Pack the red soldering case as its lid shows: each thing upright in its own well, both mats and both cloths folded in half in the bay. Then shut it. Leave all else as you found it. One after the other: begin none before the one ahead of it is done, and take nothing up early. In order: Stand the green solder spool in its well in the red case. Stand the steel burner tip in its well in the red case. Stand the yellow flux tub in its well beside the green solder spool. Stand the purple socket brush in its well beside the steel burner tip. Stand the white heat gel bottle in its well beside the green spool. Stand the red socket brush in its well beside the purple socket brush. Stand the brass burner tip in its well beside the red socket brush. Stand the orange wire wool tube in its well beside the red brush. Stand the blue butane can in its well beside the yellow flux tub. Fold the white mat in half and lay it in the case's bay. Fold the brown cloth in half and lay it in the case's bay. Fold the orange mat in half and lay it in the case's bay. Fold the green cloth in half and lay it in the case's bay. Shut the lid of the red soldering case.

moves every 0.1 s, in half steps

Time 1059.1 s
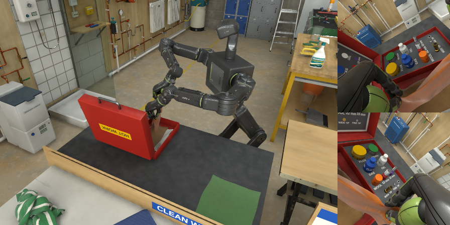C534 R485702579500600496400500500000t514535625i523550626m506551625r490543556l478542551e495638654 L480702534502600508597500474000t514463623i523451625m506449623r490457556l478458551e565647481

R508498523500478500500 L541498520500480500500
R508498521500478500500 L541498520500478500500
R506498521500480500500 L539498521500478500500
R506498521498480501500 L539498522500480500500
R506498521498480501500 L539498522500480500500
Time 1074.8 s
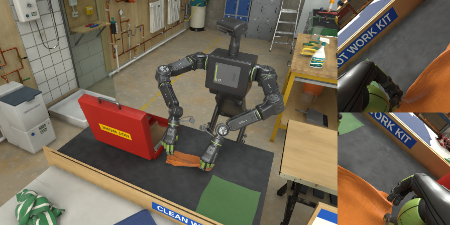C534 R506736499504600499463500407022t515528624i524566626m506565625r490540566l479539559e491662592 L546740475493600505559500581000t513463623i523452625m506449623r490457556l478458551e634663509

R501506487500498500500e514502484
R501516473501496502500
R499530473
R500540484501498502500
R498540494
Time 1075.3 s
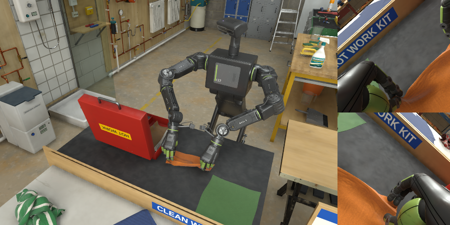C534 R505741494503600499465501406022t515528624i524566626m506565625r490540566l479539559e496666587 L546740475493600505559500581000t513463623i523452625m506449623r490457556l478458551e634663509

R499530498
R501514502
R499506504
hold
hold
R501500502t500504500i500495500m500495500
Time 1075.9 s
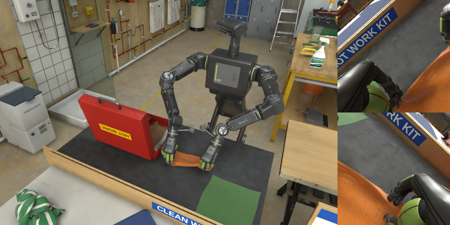C534 R505747493503600499466500406022t515528624i524566626m506565625r490540566l479539559e497669586 L546740475493600505559500581000t513463623i523452625m506449623r490457556l478458551e634663509

hold
Rt500504500i500494500m500495500
Rt500504500i500494500m500495500
Rt500504500i500494500m500495500
Rt500504500i500494500m500495500
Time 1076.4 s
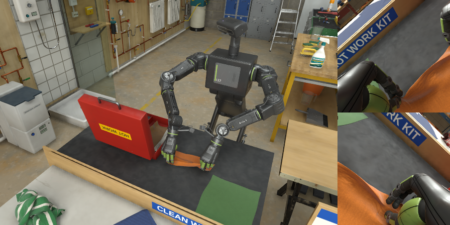C534 R505747492503600499466500406009t515534624i524558626m506557625r490540566l479539559e498669586 L546740475493600505559500581000t513463623i523452625m506449623r490457556l478458551e634663509

Rt500504500i500493499m500495500
R501500502t500504500i500493499m500495500
Rt500505500i500493499m500494500
Rt500507499i500495499m500493499
Rt500504499i499498500m500497499
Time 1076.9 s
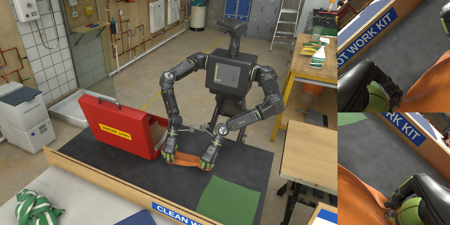C534 R505746492503600499466500406001t515535626i525549625m507553627r490540566l479539559e498669586 L546740475493600505559500581000t513463623i523452625m506449623r490457556l478458551e634663509

Rt501512496i498496498m499493496r500500499l500500499
Rt501519493i497493497m499490494r500500497l500500497
R501502504t502524491i497491496m498488494l501500497
Rr500500497
Rr500500497l501501498
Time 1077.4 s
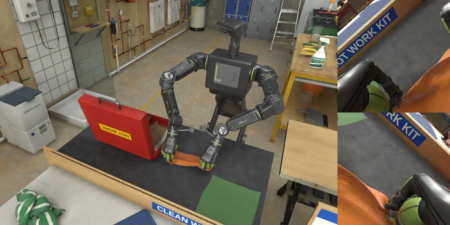C534 R505746492503600499466500406000t514535625i523547624m505551626r490540563l479539557e498669586 L546740475493600505559500581000t513463623i523452625m506449623r490457556l478458551e633663509

Rr500500497l500500498
Rr500500497l500500498
Rr500500497l500500498
R501498502m502491495l500501498
R501496502r500501498l500501498
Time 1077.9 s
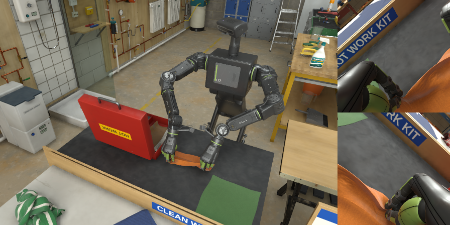C534 R505746492503600499466500406000t514535625i523547624m504550626r491540559l479540553e498669586 L546740475493600505559500581000t513463623i523452625m506449623r490457556l478458551e633663509

R501492502l500501498
R501486504r500501498
R501482504r499501499l500501499
R501482502r499501499
R502482501r499501499
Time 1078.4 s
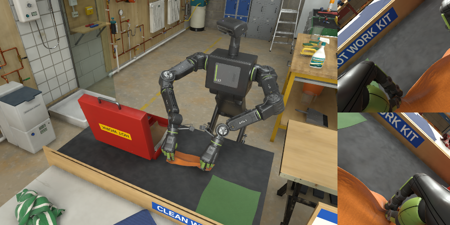C534 R505744493503600499466500406000t514535625i523547624m508550626r490541557l478542551e497667587 L546740475493600505559500581000t513463623i523452625m506449623r490457556l478458551e634663509

R502482501r500502499
R501482502
R501484502
hold
hold
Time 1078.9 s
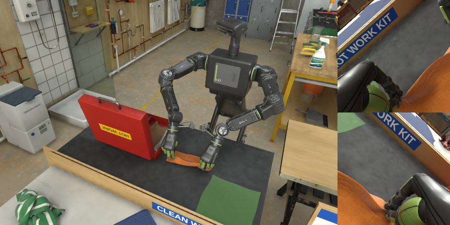C534 R505740492503600499466500406000t514535625i523547624m508550625r490543556l478542551e496666587 L546740475493600505559500581000t513463623i523452625m506449623r490457556l478458551e634663509

hold
R504488507 L502488501
R505478511499502498500e495484504 L504478501
R506470513e492478508 L507468502
R508468514499502498500e491480511 L507464504
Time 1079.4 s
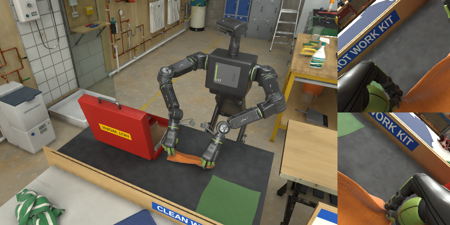C534 R506736494504600499465500406000t514535625i523547624m508550625r490543556l478542551e495662588 L547736475493600505559500581000t513463623i523452625m506449623r490457556l478458551e635661508

R511464516499504498500 L507462504
R511464516500504500500 L508464508500502500500
R511464516 L510464508
R511466516500502500500 L511468511502502499500
R509470512 L509470510
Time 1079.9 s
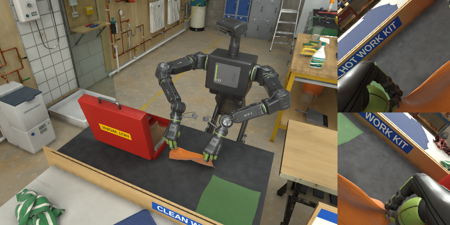C534 R509727498504600498462500408000t514535625i523547624m508550625r490543556l478542551e492657592 L549727476493600505560500580000t513463623i523452625m506449623r490457556l478458551e639656508

R507476511 L506476509500502500500
R506488507 L504486507
hold
hold
hold
hold
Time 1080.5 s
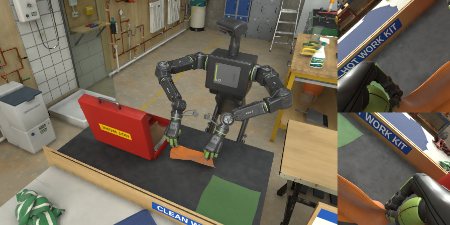C534 R509725499504600499462500407000t514535625i523547624m508550625r490543556l478542551e491655592 L550725477493600505561500579000t513463623i523452625m506449623r490457556l478458551e641654508

R504488507500502500500 L503488503500502500500
R509476510500504500500 L507478504
R513466511500504500500 L510468506500504500500e511480501
R514462515500504500500 L512462507
R519456516500506500500e501472504 L515454508500506500500
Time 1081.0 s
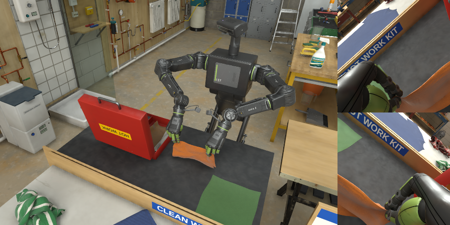C534 R512719501504600498459500409000t514535625i523547624m508549625r490543556l478542551e490651594 L552719478493600506563500578000t513463623i523452625m506449623r490457556l478458551e644650508

R524452520500508500500e503466503 L517452510500508500500
R536450525500512500500 L525450508500512500500
R546454531500516500500 L532454510500518500500
R557464534500520500500 L536464509500522500500
R561474535502522499500 L535474507500522500500
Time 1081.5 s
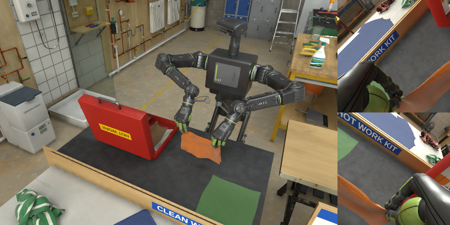C534 R524706509504600497446499416000t514535625i523547624m508549625r490543556l478542551e492643594 L560706480494600506574501567000t513463623i523452625m506449623r490457556l478458551e654646509

R561480535502524499500e527474478 L535482507502524499500
R561482535502524499500 L535482507502524499500
R563482535502524499500 L536482509500524500500
R563482535500524500500 L534482511500524500500
R563482533500522500500 L532484512499522498500e529500507
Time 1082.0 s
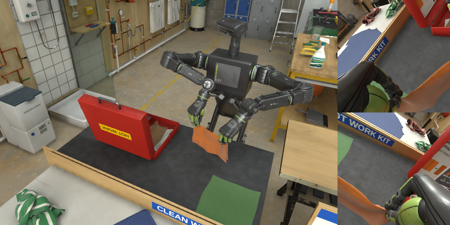C534 R541702518503600496428499431000t514535625i523547624m508550625r490543556l478542551e500637588 L569702482495600507587501548000t513463623i523452625m506449623r490457556l478458551e665647511

R563484533502522499500 L530482511499522498500e527500507
R558484530502522499500 L528484511502522499500e520504505
R553486527502520499500 L526486512502520499500
R548486522500516500500 L522484511500518500500
R541488520500514500500 L517486510500516500500
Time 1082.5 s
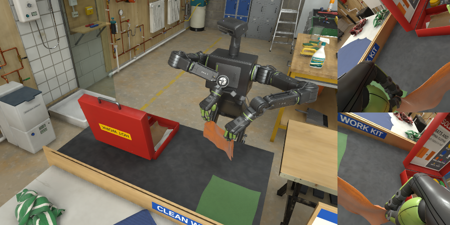C534 R555699524502600496417500444000t514535625i523546624m508550625r490543556l478542551e511633580 L576698483497600508595500533000t513463623i523452625m506449623r490457556l478458551e672648512

R532490518502512499500e531490485 L515490508500512500500
R525492514502510499500 L510492508500508500500
R513494509
L501496504502502499500
R499498502 L499498504
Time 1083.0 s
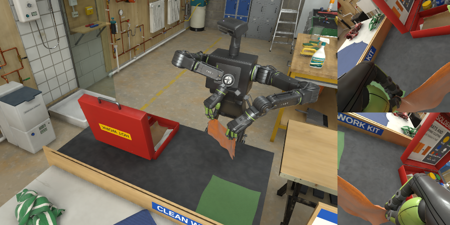C534 R561697527502600497413500450000t514535625i523546624m508550625r490543556l478542551e516632578 L579697484497600509597500526000t513463623i523452625m506449623r490457556l478458551e673648513

hold
hold
hold
hold
hold
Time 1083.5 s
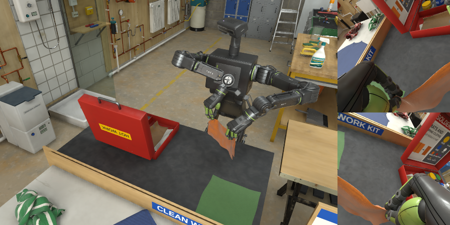C534 R561697526502600497413500450000t514535625i523546624m508550625r490543556l478542551e516632578 L579697485497600509597500526000t513463623i523452625m506449623r490457556l478458551e673649513

R497498503
L499496504498500499500
hold
L499498502
L499498502
hold
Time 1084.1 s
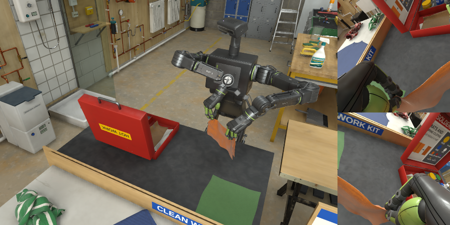C534 R560697526502600497413500450000t514535625i523546624m508550625r490543556l478542551e516632578 L579697485498600508597500526000t513463623i523452625m506449623r490457556l478458551e673648513

hold
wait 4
B500500499
B501501492
B503502480
B506504468
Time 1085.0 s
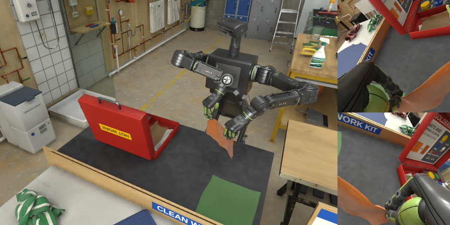C534 R559697527502600497413500451000t514535625i523546624m508550625r490543556l478542551e515632580 L576697485498600508597500524000t513463623i523452625m506449623r490457556l478458551e670648510

B508505457
B509506447
B511507439
L500496506500500500500 B512508432
B513508427
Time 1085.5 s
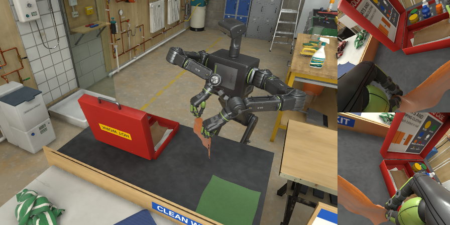C534 R541697532501600496405500469000t514535625i523546624m508550625r490543556l478542551e508632593 L550697487500600508600500505000t513463623i523452625m506449623r490457556l478458551e645648493

B513508425
B513508424
L501498502 B513508425
B513508428
B512507433
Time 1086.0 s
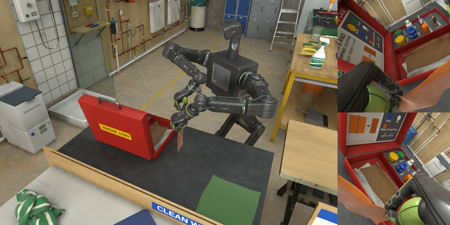C534 R515697547500600496400500500000t514535625i523546624m508550626r490543556l478542551e502632613 L510697501502600508597500474000t513463623i523452625m506449623r490457556l478458551e606648478

B511506441
B509505450
B507505460
B504503471
B502502484
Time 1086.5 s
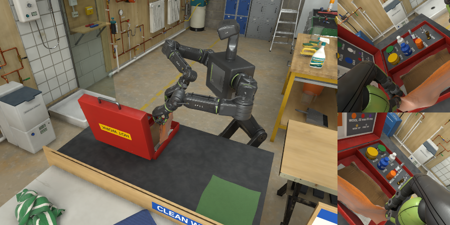C534 R503697558500600496402500518000t514535625i523546624m508550626r490543556l478542551e502632626 L490697515504600508590500457000t513463623i523452625m506449623r490457556l478458551e580648475

hold
hold
hold
hold
hold
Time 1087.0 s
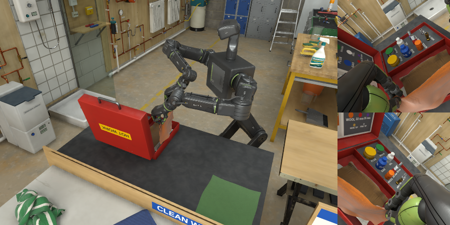C534 R503697559499600496402500518000t514535625i523546624m508550626r490543556l478542551e502632627 L489697515504600508590500457000t513463623i523452625m506449623r490457556l478458551e579648475

hold
hold
hold
hold
hold
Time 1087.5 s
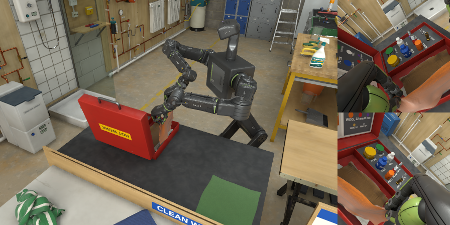C534 R502697559499600496402500518000t514535625i523546624m508550626r490543556l478542551e502632627 L489697515504600508590500457000t513463623i523452625m506449623r490457556l478458551e579648475

hold
hold
hold
hold
hold
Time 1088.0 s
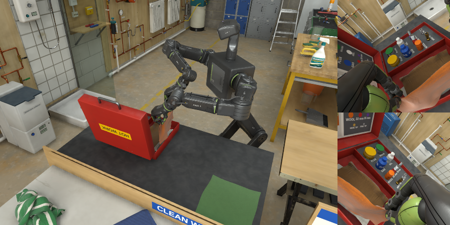C534 R502697559499600496402500518000t514535625i523546624m508550626r490543556l478542551e502632627 L489697515504600508590500457000t513463623i523452625m506449623r490457556l478458551e579648475

hold
hold
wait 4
R501500502500504500500 L495498504500504500500
R498500501500506500500 L486500504500506500500
R496502499500508500500 L481502505500508500500
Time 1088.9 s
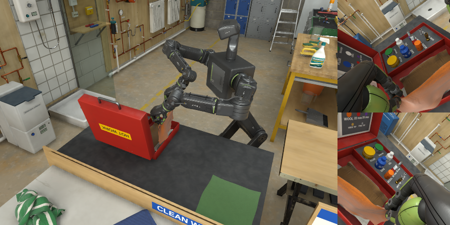C534 R502697559499600496402500521000t514535625i523546624m508550626r490543556l478542551e502632626 L488697515504600508589500455000t513463623i523452625m506449623r490457556l478458551e578649476

R496504499498510501500 L479502508500510500500
R496506499498512501500 L477502506500512500500
R494508500500512500500 L475506507500512500500
R496518499500510500500 L479516506500510500500
R500526500500508500500 L486524504501508502500
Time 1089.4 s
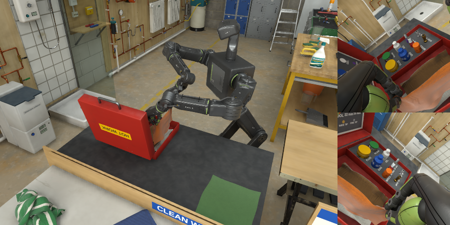C534 R500701558499600496405500531000t514535625i523546624m508550626r490543556l478542551e503634623 L481700516505600507584500446000t513463623i523452625m506449623r490457556l478458551e570651479

R504526499 L495526504
R504524501500502500500 L501524502498502501500
R503520503498502501500 L503518503
R503514503e496520495 L501514504
Re497516497
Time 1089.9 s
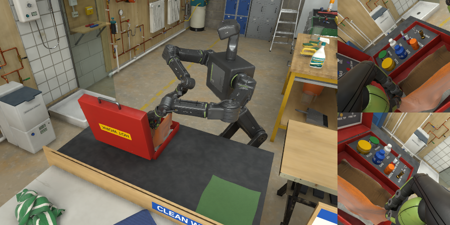C534 R501707557499600496406500533000t513535625i523546624m508550626r490543556l478542551e502639621 L480707516505600507583500444000t513463623i523452625m506449623r490457556l478458551e569655479

R501500502
hold
hold
hold
L503498503
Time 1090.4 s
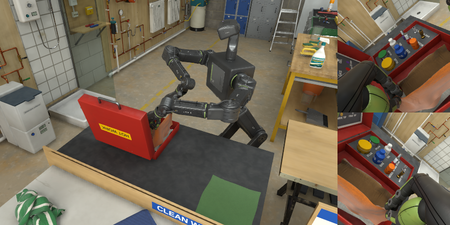C534 R501707557499600495406500533000t513535625i523546624m508550626r490543556l478542551e502640621 L480707516505600507583500444000t513463623i523452625m506449623r490457556l478458551e569655479

hold
hold
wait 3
R503504503 L501504502
R501512502 L501512502
R501520502 L499518502
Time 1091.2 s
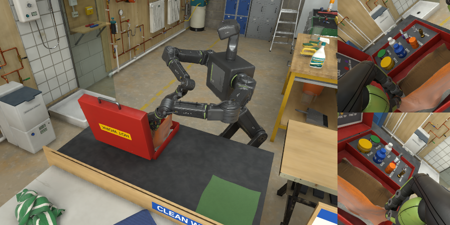C534 R501709557499600495406500533000t513535625i523546624m508550626r490543556l478542551e502641621 L480709516505600507583500444000t513463623i523452625m506449623r490457556l478458551e569656479

R499522504e495526495 L499520502e493506506
R495522505e494528500 L495522505e489506505
R490520509500502500500 L490520509e484508509
R485518512 L485518512
R479512514 L481512513
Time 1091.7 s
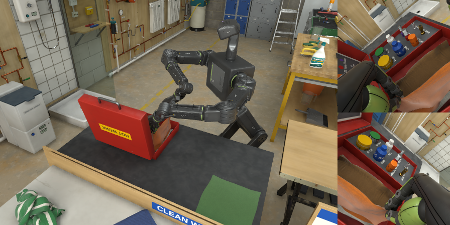C534 R498715559499600496406500534000t513535625i523546624m508550626r490543556l478542551e500646622 L477715518505600507583500444000t513463623i523452625m506449623r490457556l478458551e566657481

R479510514 L479510514
R479512514 L479510514
R479512514 L479510514
R479514514e492518515 L479512514
R481514513e492522515 L481514513
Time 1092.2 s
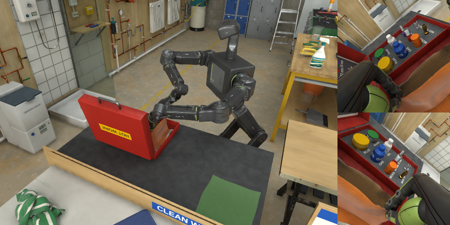C534 R492719562499600496406500534000t513535625i523546624m508550626r490543556l478542551e498649626 L471718521505600507583500444000t513463623i523452625m506449623r490457556l478458551e560660485

R483514513e494516510 L483514513
R484514511 L484512511
R486512510 L486510510
R488508509 L490510509
R490506509501500502500 L492506508
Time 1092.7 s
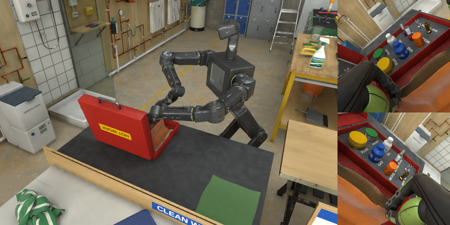C534 R487723564499600496406500534000t513535625i523546624m508550626r490543556l478542551e497651629 L466723523505600507583500444000t513463623i523452625m506449623r490457556l478458551e555662489

L495502505
hold
R502498501
hold
hold
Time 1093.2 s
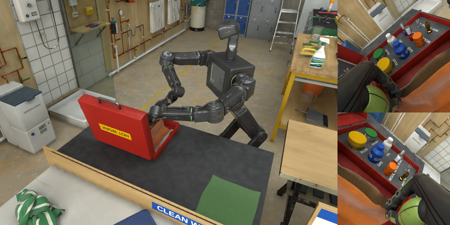C534 R487723564498600496406500534000t513535625i523546624m508550626r490543556l478542551e497652629 L466723523505600507583500444000t513463623i523452625m506449623r490457556l478458551e555663489

R506494500 L508492500
R512490497 L514488496
R517486493 L517486493
R519484493 L519486495
R521486492 L521486494
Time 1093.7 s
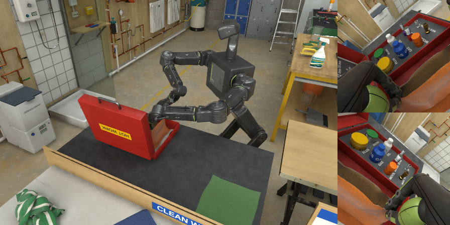C534 R490721562498600496406499534000t513535625i523546624m508550626r490543556l478542551e497651627 L469720522505600507583500444000t513463623i523452625m506449623r490457556l478458551e558661487

R521488492 L521488492
R521492492 L521490492
R521494492 L523492492
R523496494 L521496492
R521500494 L519500493
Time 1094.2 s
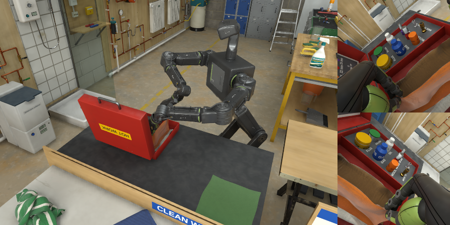C534 R496720560498600496406500534000t513535625i523546624m508550626r490543556l478542551e499651624 L475719519505600507583500444000t513463623i523452625m506449623r490457556l478458551e563660483

R515506496 L515504496
R508508498 L510508499
R504504501 L504506501
R502500501
hold
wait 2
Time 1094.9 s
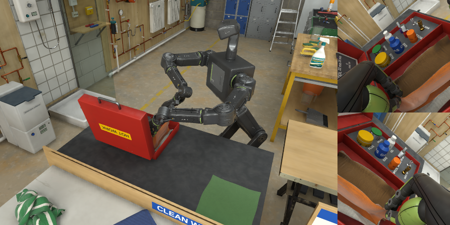C534 R497721559498600496406500534000t513535625i523546624m508550626r490543556l478542551e499652622 L476721518505600507583500444000t513463623i523452625m506449623r490457556l478458551e565661482

R502492501 L504490501
R504484501 L504484501e499488498
R506482500e502486499 L506482500
R506482500 L507482502
R508486500 L508484500
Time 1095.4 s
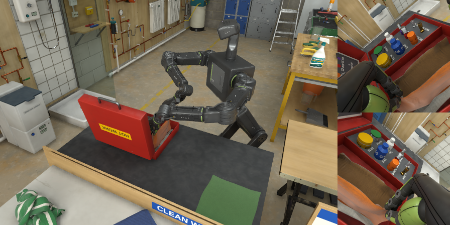C534 R498718558498600496406500534000t513535625i523546624m508550626r490543556l478542551e500649622 L478717517505600507583500444000t513463623i523452625m506449623r490457556l478458551e566659481

R510490497 L510488497
R510498497 L510498497
R508506500 L508508500
R504512501 L506512500
R501510502 L502508501
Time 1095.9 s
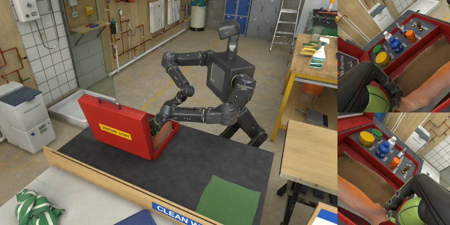C534 R500719557498600496406499534000t513535625i523546624m508550626r490543556l478542551e500650620 L479719516505600507583500444000t513463623i523452625m506449623r490457556l478458551e568659480

R501506504 L501504504
hold
hold
hold
hold
hold
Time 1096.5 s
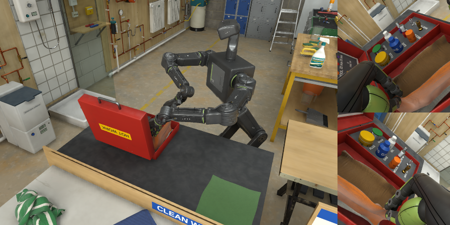C534 R500720558498600496406500534000t513535625i523546624m508550626r490543556l478542551e500651620 L479719517505600507583500444000t513463623i523452625m506449623r490457556l478458551e568660480

R495502505 L495502505
R489508507 L489506507
R486512510 L488510509
R485514512 L487514512
R483514513 L485516512
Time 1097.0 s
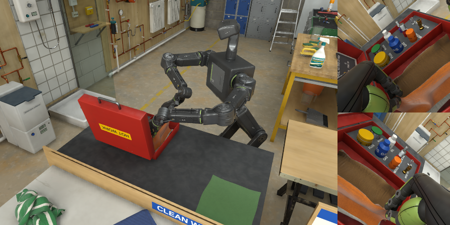C534 R497723559498600496406500534000t513535625i523546624m508550626r490543556l478542551e499652622 L476723518505600507583500444000t513463623i523452625m506449623r490457556l478458551e565661482

R484516511 L482516511
R484518511 L483516513
R483518513 L484516511
R483516513 L484516511
R484518511 L485518512
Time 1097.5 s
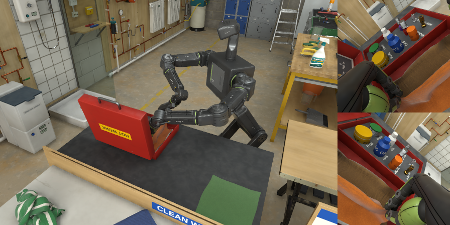C534 R492728562498600496406500534000t513535625i523546624m508550626r490543556l478542551e498655625 L471728521505600507583500444000t513463623i523452625m506449623r490457556l478458551e559665485

R484518511 L485518512
R483518513e496506509 L484516511
R483518513e498504507 L483516513
R482516511 L483516513e479512520
R484516511 L485518512e479514522
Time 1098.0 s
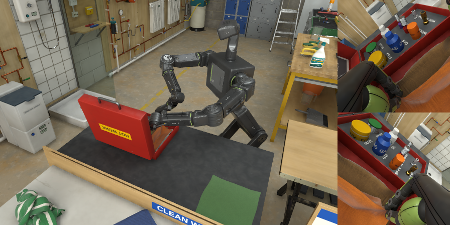C534 R487734564498600496406500534000t513535625i523546624m508550626r490543556l478542551e497657627 L466733523505600507583500444000t513463623i523452625m506449623r490457556l478458551e554668490

R482514511 L482512511e479510522
R485518512 L486518510
R487514512 L486512510
R488508509 L488508509
R491508506 L492508508
